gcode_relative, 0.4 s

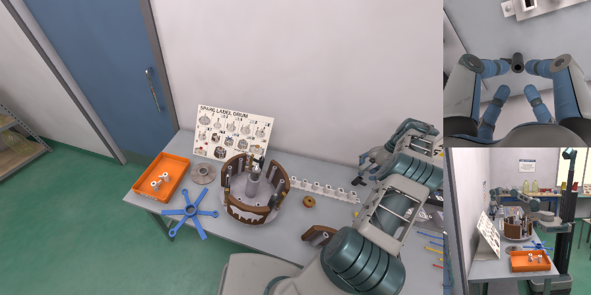R 655 -358 108, 0 0 -100, 88 47 0, 40, tips 0 -29 157, 29 0 158, 0 29 158, -30 0 157. Base. Camera 18 186 740, 68 20 -71, 28 -96 0

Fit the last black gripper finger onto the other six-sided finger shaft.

G91 G1 X1.4 Y1.2 Z-24.3 A0.0 B0.0 C0.0 S39.7
